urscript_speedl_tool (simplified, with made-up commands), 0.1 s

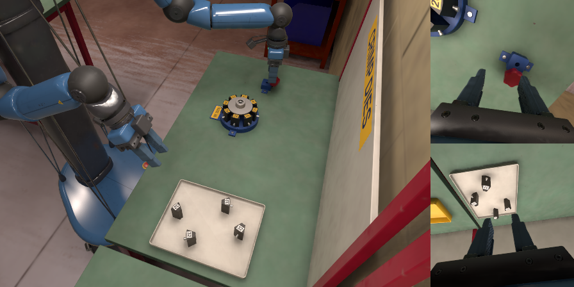R -140 586 440, 51 85 -15, 28 0 96, 34. L 209 712 908, 3 100 -2, 13 2 99, 58. Camera 800, 0 78 63, 100 0 0

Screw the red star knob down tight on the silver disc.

right: speedl(in_tool([0.000, 0.000, 0.000, 0.00, 0.00, 0.00]), a=5)
right: rq_move(164)
left: speedl(in_tool([-0.042, 0.066, 0.048, -0.09, 0.23, -0.14]), a=5)
left: rq_move(97)
